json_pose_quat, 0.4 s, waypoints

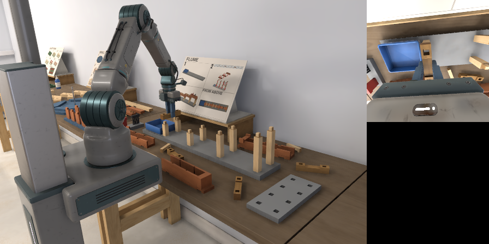R 536 282 120, 0 0 -100, -1 -100 0, 21. Base. Camera -329 -837 548, 61 73 -32, 75 -66 -5
{"arm": {"position": [0.536, 0.282, 0.120], "rotation": [0.000, -1.000, 0.004, 0.000], "gripper": 0.021}, "base": [0.000, 0.000, 0.000]}

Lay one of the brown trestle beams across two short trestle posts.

{"arm": {"position": [0.537, 0.282, 0.113], "rotation": [0.000, -1.000, 0.004, 0.004], "gripper": 0.010}}
